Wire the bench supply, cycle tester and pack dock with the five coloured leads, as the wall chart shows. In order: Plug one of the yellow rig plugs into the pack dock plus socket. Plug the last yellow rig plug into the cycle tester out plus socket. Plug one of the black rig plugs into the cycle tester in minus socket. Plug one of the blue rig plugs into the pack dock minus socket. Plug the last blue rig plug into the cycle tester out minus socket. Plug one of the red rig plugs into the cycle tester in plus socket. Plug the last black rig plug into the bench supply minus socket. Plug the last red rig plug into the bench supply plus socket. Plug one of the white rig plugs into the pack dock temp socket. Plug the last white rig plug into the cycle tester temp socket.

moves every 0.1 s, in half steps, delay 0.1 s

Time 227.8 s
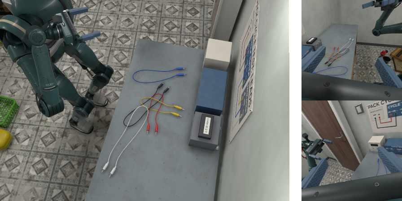C562 R442699447586518548545518413110e393755385 L474716513487521403404520517110e450772585

hold
B502501506
B507503521
B513505538
B517507549
B517507548
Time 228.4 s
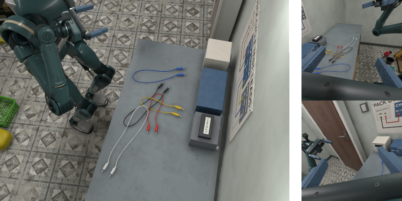C562 R452699455580518557554518418110e409755388 L478716524497521402402520507110e447772593

B514505537
B507502518
hold
hold
hold
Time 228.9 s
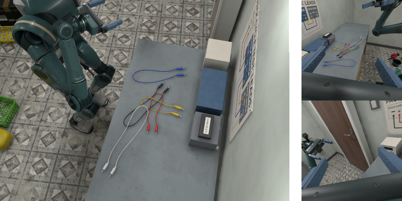C562 R459699460576518562559518422110e421755391 L480716531504521402402520501110e445772598

hold
hold
hold
R509508493498502500460
R520518484494504499460
R538534468490508499460
